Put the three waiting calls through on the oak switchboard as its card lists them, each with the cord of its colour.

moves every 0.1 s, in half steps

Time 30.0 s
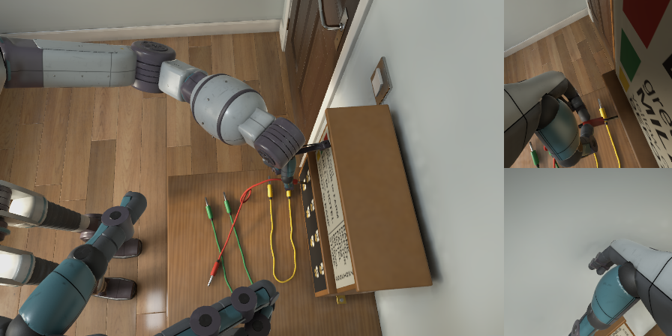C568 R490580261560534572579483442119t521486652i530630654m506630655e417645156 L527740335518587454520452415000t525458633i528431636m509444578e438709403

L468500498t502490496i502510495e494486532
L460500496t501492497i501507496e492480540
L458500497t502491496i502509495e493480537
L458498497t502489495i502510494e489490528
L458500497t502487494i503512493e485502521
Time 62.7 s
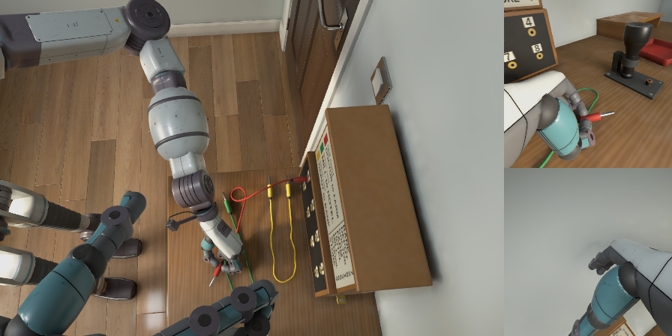C568 R489580261560534572579483442119t521486652i530630654m506630655e417645156 L483766282480587456409500541000t525448633i526420634m509446583e433696424

L502496499m500500496
Li501505498m500500497
Lt501494497m500499497
hold
L498498501
L500490500
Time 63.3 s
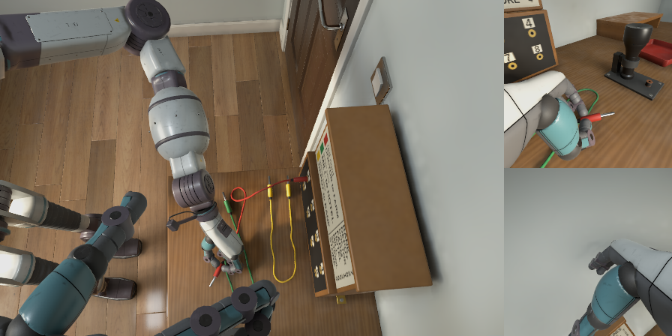C568 R489580261560534572579483442119t521486652i530630654m506630655e417645156 L483766282480587456409500541000t525447633i526420634m509445579e433695424

L500482500500498500500e505490504
L500478500501490502500e502496503
L497478499502482503500
L499474498502474503500i501506498
L502472499503468505500t501493496i501507498
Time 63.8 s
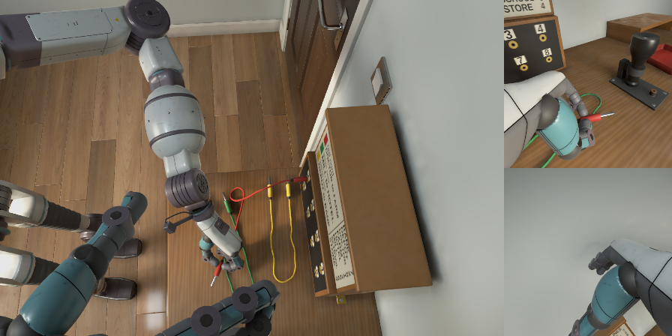C568 R490580261560534572579483442119t521486652i530630654m506630655e417645156 L483760282484588454404498529000t525447633i526420634m509445578e432696425

L510472496503464505500t501491495i501509497
L517476494501464506500t501489494i501510496
L522480494501464506500t501488493i502511495e510518470
L524484493501462506500t502487492i503513494e516516464
L525486491501462506500
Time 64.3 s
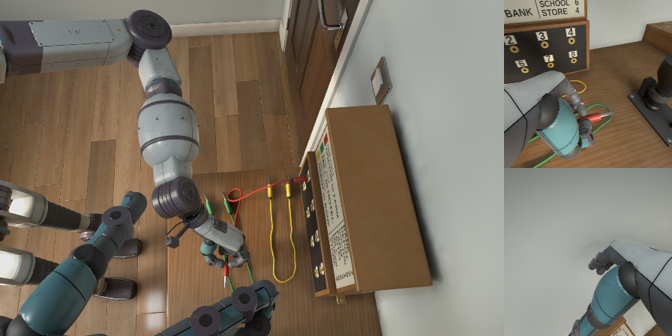C568 R490580261560534572579483442119t521486652i530630654m506630655e417645156 L488753281495587451400492495000t525447633i526420635m509445578e434702418

L527488490501464506500t502486492
L529486489501464506500
L529490489501462506500
L527494490501462506500e518514449
L529494489500464504500e518512449
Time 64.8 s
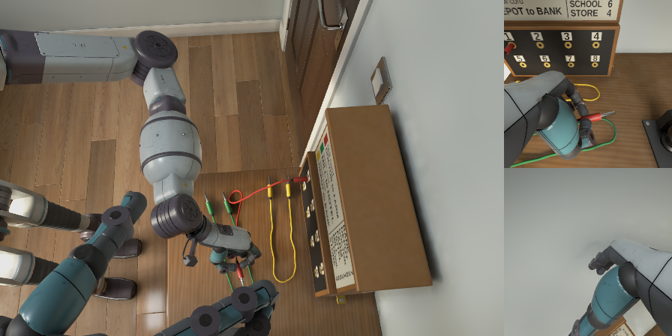C568 R490580261560534572579483442119t521486652i530630654m506630655e417645156 L496750279506587452409485462000t525447633i527420635m509445578e438707406

L530492488500464504500e517512447
L529498489499462506500e515516444
L530498488499462506500e515516444
L529500489499464506500e512514443
L529504489499464506500e509514443
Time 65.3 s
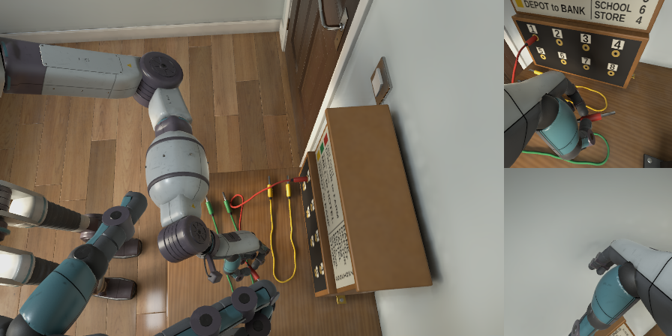C568 R490580261560534572579483442119t521486652i530630654m506630655e417645156 L504749276518587454427480434000t525447633i527420635m509445578e441711392

L531502490498462504500e509514443
L529506489498462504500e508514441
L529508489498464504500e507514442
L530506488495464503500e505512443
L527512490495462503500e503512444
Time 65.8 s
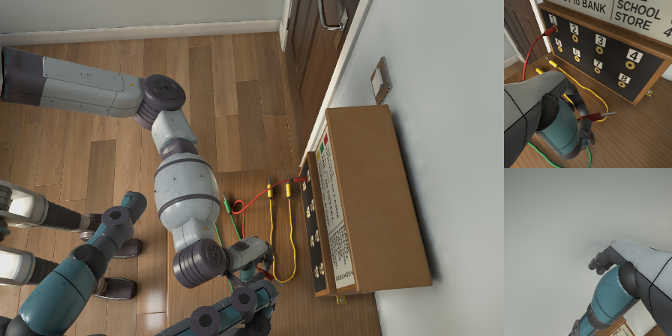C568 R490580261560534572579483442119t521486652i530630654m506630655e417645156 L513750274529586458455474415000t525447633i527420635m509445578e443715377

L528512492497462502500
L529510494497464502500
L529512494494464501500
L527514495494462501500
L526518496496464500500
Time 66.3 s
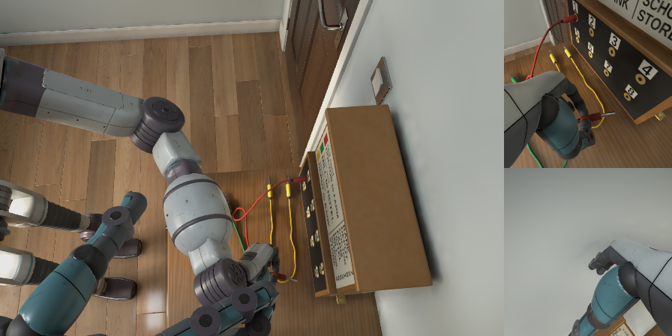C568 R490580261560534572579483442119t521486652i530630654m506630655e417645156 L521754273540585466487468406000t525447633i527420635m509445578e443718363

L524516497496466500500e501500455
L521514499496472500500i501513494m500499500
L514508501497480499500t501490494i500510496
L506508501500490500500t501492495i500508497
Lt501494497i501506498
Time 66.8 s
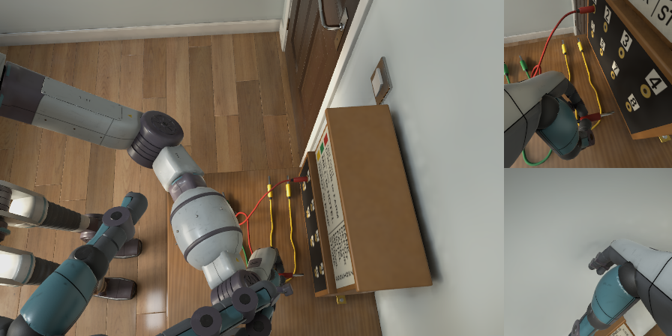C568 R490580261560534572579483442119t521486652i530630654m506630655e417645156 L526757273546584473508466406000t525447633i526420635m509444578e442718354

L500498500
hold
L503500501500498500500t501494496
L514500501499496498500
L524500501499494498500
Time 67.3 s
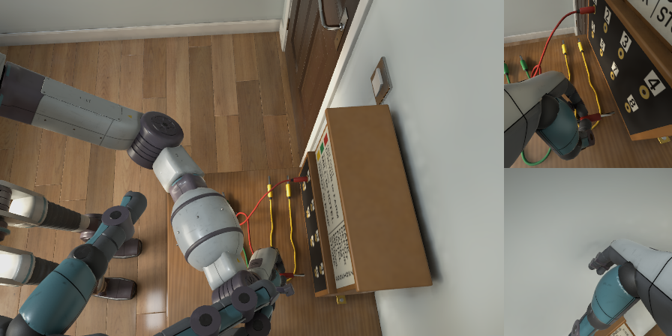C568 R489580261560534572579483442119t521486652i530630654m506630655e417645156 L527757273547584474509466407000t525447633i526420635m509444578e443718353

L527500502500494500500
L524500501502496499500
L520500502
L518500503
L518498503
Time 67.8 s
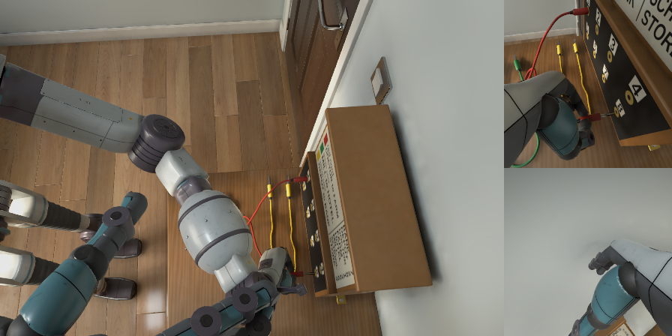C568 R490580261560534572579483442119t521486652i530630654m506630655e417645156 L533757274548584476512466407000t525447633i526420635m509444578e444716350

L517498501
hold
L503500501499500498500
hold
hold
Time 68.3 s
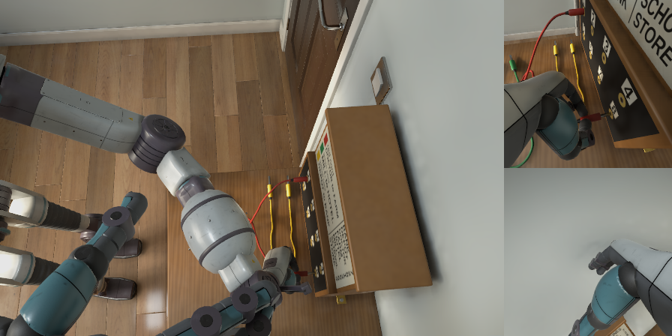C568 R490580261560534572579483442119t521486652i530630654m506630655e417645156 L536757274549584475511466407000t525447633i526420635m509444578e445715350

hold
L504500500t501493496i501507497
L510500501t501492495i501508497
L514500501t502491495e510488496
L517500501
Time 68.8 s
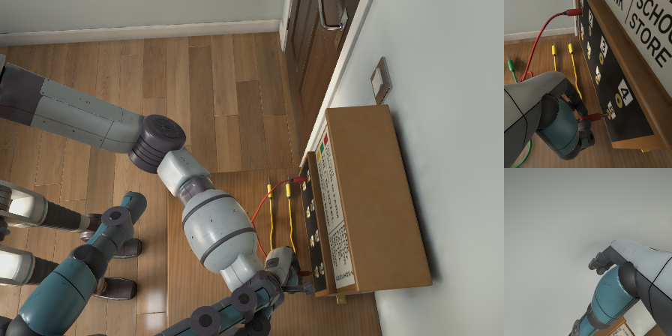C568 R489580261560534572579483442119t521486652i530630654m506630655e417645156 L537757274549584475511466407000t525447633i526420635m509444578e445714349

L515500502t503489494i502510496
L513500502t502487493i502512495
L515500502t503486491i503514493
L518500503t504484490i503516492
L520502502t505482489i504518491
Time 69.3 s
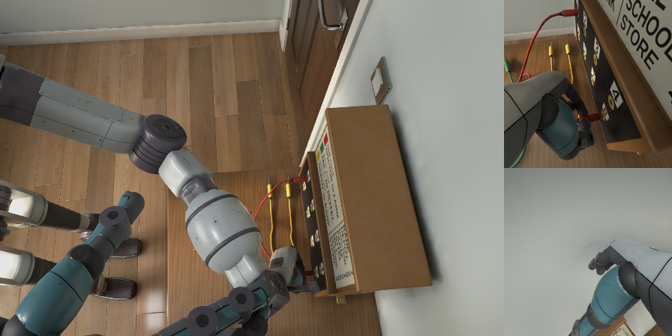C568 R489580261560534572579483442119t521486652i530630654m506630655e417645156 L540757274549584475511466407000t524447633i526420635m509444578e446712348

L520502502t505481488i504519491
L517500501
L517500501
L520500502500500500500
L521500504
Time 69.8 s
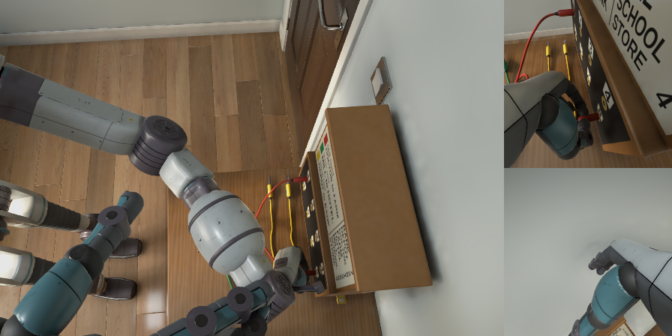C568 R489580261560534572579483442119t521486652i530630654m506630655e417645156 L542757274549584475512466407000t522446632i528420636m509444578e447711347

L521500504t505482489
L517502504
L509502504
L501502502
L501502502
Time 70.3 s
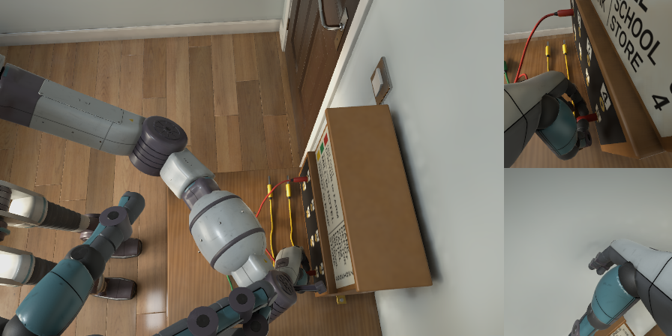C568 R489580261560534572579483442119t521486652i530630654m506630655e417645156 L543757274549584475513465407000t521446632i528420636m509444578e447711347

hold
hold
hold
Ri499500500m500492500
Ri496500500m500468494
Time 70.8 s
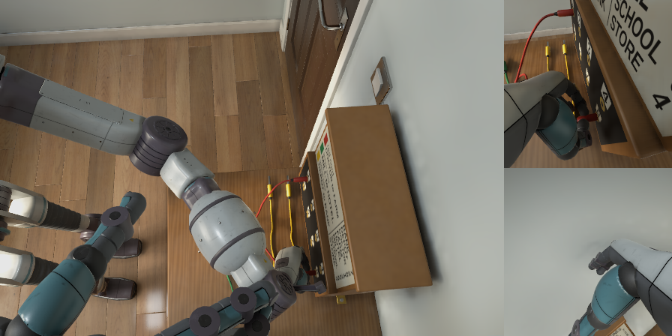C568 R489580261560534572579483442119t521486652i530630654m506629655e417645156 L543757274549584475512466407000t521446632i528420636m509444578e447711347

Ri493500499m501438471
Ri493500499m502436445
hold
hold
Rm501497491
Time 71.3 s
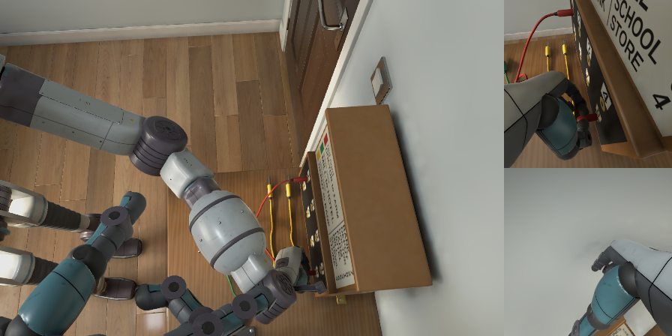C568 R489580261560534572579483442086t521486652i522629653m508555600e417645156 L543757274549584475512466407000t521446632i528420636m509444578e447711347

Rm501499493
hold
hold
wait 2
Rt500501500i500495501 Lt506484490i501518491
Rt500504501i500489502 Lt503493496i500508496
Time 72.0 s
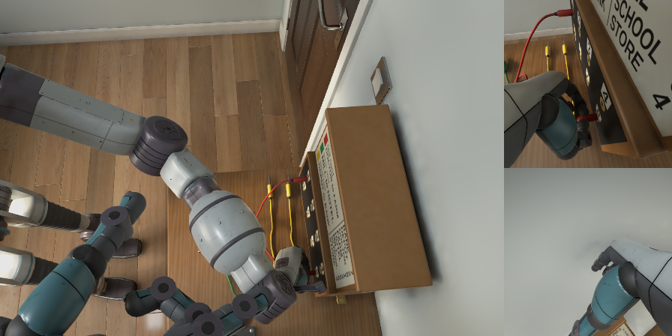C568 R489580261560534572579483442084t521486652i522628653m509554593e417645156 L543757274549584475512466407000t521446632i528420636m509444578e447711347

Rt500507502i500487502 L501502502t500501500i501500500
Rt500509501i500487501 Li501499500
Rt500511500i500489500 L500502500t500501500
Rt500511500i500489500 Lt500501500i500499500
Rt500510500i500489495 Lt500502500i500498500
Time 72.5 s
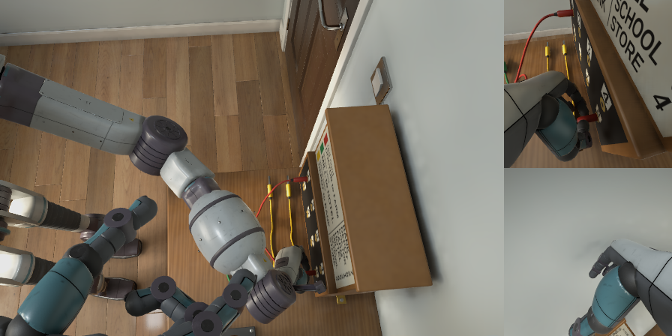C568 R489580261560534572579483442060t522500653i522608655m509554593e417645156 L543757275549584475512466407000t520448632i528419636m509444578e447711347

Rt500510500i501489489 Lt501508501i499494500m500501502
Rt500509499i502490484 Lt503517501i498490500m500501507
Rt500510493i502491485 Lt503519502i497494499
Rt501511486i502491491 Lt502512501i498498500m500500507
Rt502511482i502491497 Lt501504500i499502500m500500507
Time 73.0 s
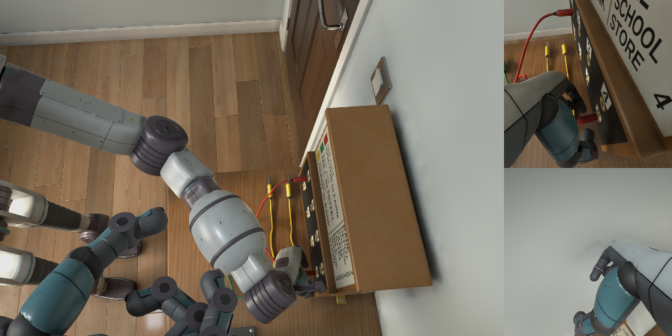C568 R490580261560534572579483442035t522517647i525590636m509554593e417645156 L543757274549584475512466407019t523467634i525410635m509445586e447711347

Rt502509486 Li500503500m500500506
Rt501509493i501495500 Li500503499m500501505
Rt500509498 Li500503500
Rt500499502i500497499m500500499 Li500503500
Rt500494501i499500500 Li500503500
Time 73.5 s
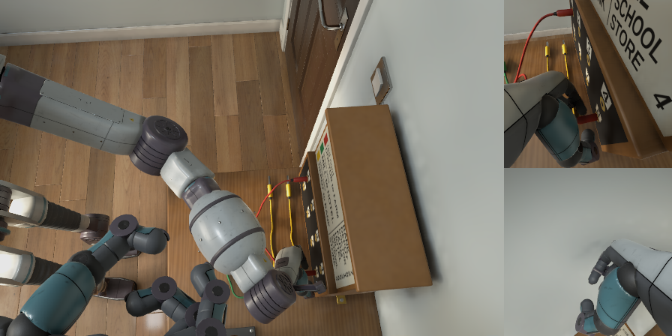C568 R490580261560534572579483442018t524530634i526582635m509554593e417645156 L543757274549584475512466407016t524466633i525415635m509446593e447711347

Rt500497499 Li500503500
Rt500503498i500501500
Rt500509499 Li500501500
Rt500504498i501494498m500500499
Rt500498500i500500501m499500500
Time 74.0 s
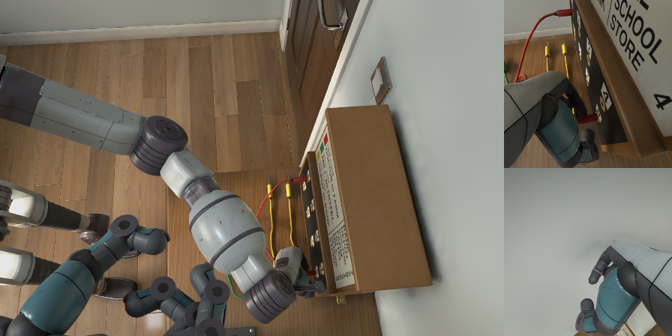C568 R490580261560534572579483442016t524531633i526582635m509554592e417645156 L543757274549584475512466407014t524466633i526417635m509446593e447711347

Rt500501500i500501501m500500501
Rt500502500i500499500m500500501
Rt501500500i500501500
Rt500502500
hold
L498500501
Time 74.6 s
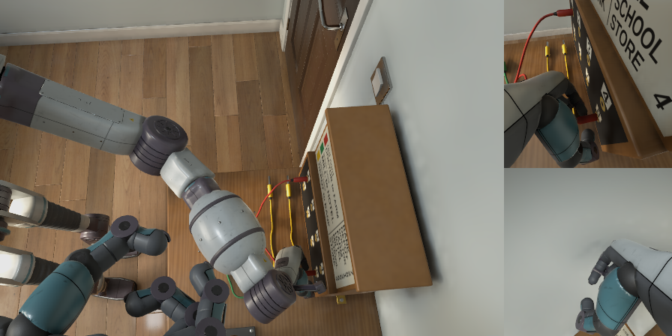C568 R490580261560534572579483442015t524532633i526582635m509554593e417645156 L543757274549584475512466407014t524466633i526417635m509446593e447711347

hold
R499520506498496501500 L488486500
R499550514496492505500 L477466498e504496514
R498576520494490509500 L460456496501506502500e503498524
R497590525494486509500 L446454496503512501500e499504533
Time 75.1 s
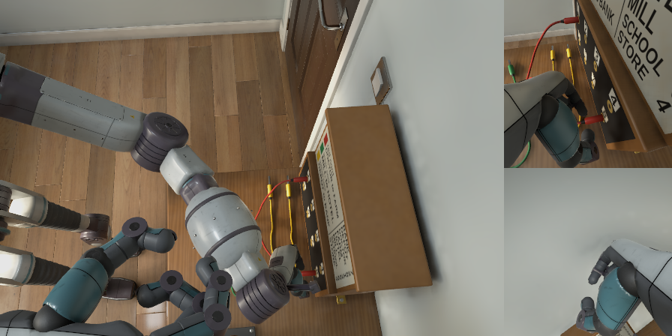C568 R489590264556538574583484446015t524533633i526582635m509554593e415649154 L538751274548584475510466407014t524466633i526417635m509446593e447711350

R496598528491484508500 L434456510506520501500e495510553
R497600530489484509500 L425458527507526500500e493512572
R496596531491484508500 L432460554507528500500e492506594
R497600533491484508500 L441466576508528502500e489502608
R497598530489484509500 L453470592508528502500e485494617
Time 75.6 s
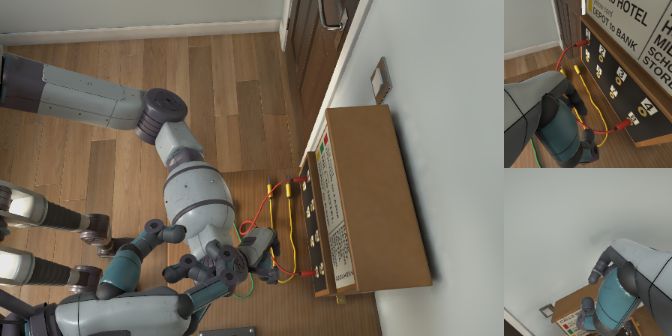C568 R487617272541548578591487460015t524533633i526582635m509554593e409660151 L520740284543585470489472405014t524466633i526417635m509446593e445713371

R499598529489484509500 L459474593507530500500e480488620
R497600530488484507500 L462474594509530499500e477482622
R497600530490484506500 L460476595509528499500e471480621
R497598530490484506500 L460474595507528500500e466474620
R497598530488484507500 L460474595506528499500e458468622
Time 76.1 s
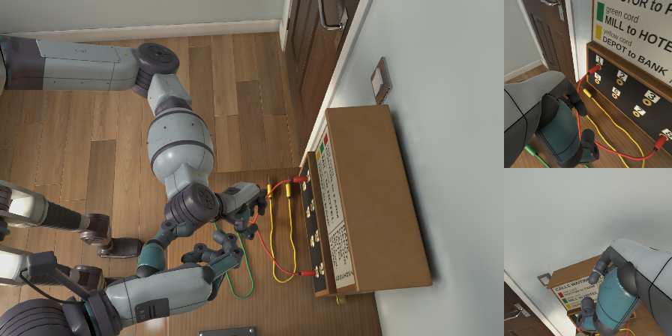C568 R486644280526558577596489475015t524533633i526582635m509554593e405669151 L508733308535587466464479409014t524466633i526417635m509446593e438709404

R497600530487482506500 L462474594508530498500e452464621
R497600530489484505500 L462474594508530498500e444460619
R497598530489484505500 L462472594505528497500e436456617
R497598530489484505500 L461472592505528497500e426448616
R498600532487484506500 L459474593505528497500e417444612
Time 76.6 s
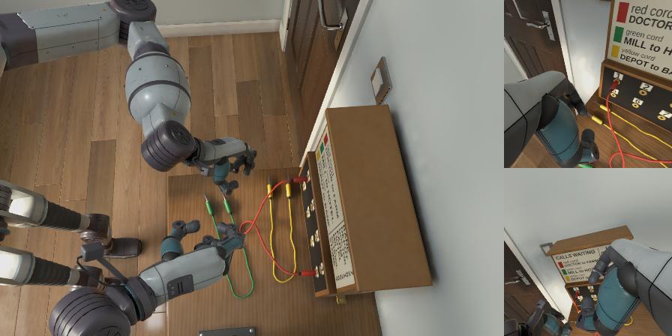C568 R485672288512567573599492491015t524533633i526582635m509554593e405678153 L497726334529588463440486421014t524466633i526417635m509446593e422698435

R497598533486484504500 L461472592505528497500e408436610
R497600533488484503500 L462476594504528495500e399430607
R496598531488484503500 L462474594504528495500e389422601
R496600531487484501500 L459474593504528495500e381412592
R497596530487482501500 L461470592503528493500
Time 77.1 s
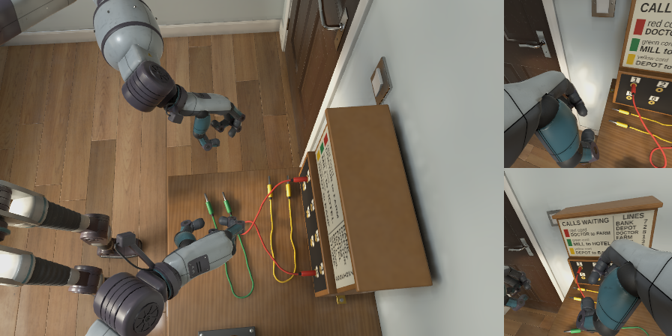C568 R483699296499575566600495508015t524533633i526582635m509554593e407687158 L486718358523589461421494439014t524466633i526417635m509446593e394678463

R496600531487482501500 L461474592503528493500
R497600533487484501500 L462474591501528494500
R497600533487484501500 L468476578501524494500
R497600530487484501500 L475482562500518496500
R497600530487484498500 L486490539499512498500
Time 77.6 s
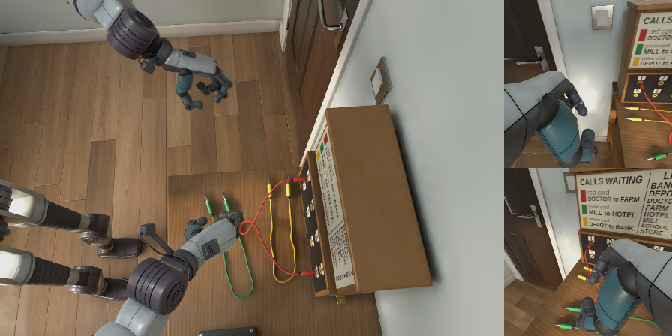C568 R482726304488583555597498524015t524533633i526582635m509554593e411696166 L476712380518589459409500459014t524466633i526417635m509446593e363652476

R499598529487484498500 L496496517
R499588522490486499500 L502500503500500500500
R499572514492488498500
R499546506494492499500
hold
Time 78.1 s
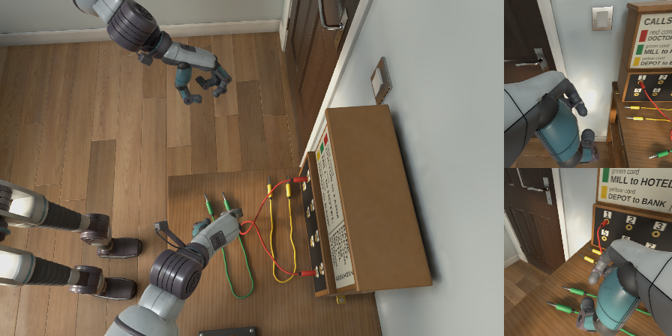C568 R481748309482587546593500536015t524533633i526582635m509554593e414703172 L476712382518589458408500460014t524466633i526417635m509446593e361650476

hold
hold
hold
hold
R492520514500502500500
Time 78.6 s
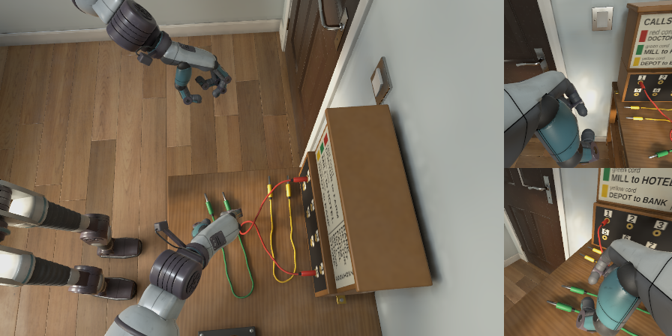C568 R481748309482587545593500536015t524533633i526582635m509554593e414703172 L476712382518589458408500460014t524466633i526417635m509446593e361650476

R483540529
R478550537500504500500
R478548537
R479548534499504498500
R482548528e496532524
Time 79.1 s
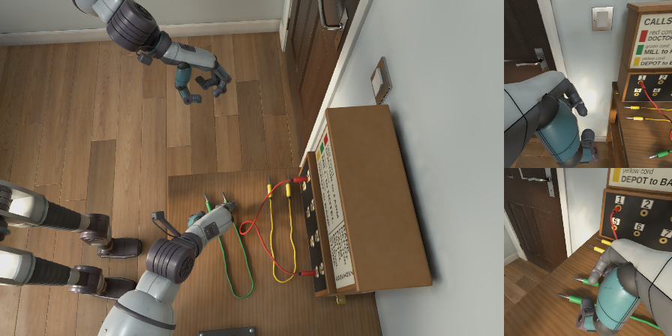C568 R476760318484587546594500534015t524533633i526582635m509554593e412713179 L476712382518589458408500460014t524466633i526417635m509446593e361650476

R489544516
R495538508
R498530504
R499524503
R506518501
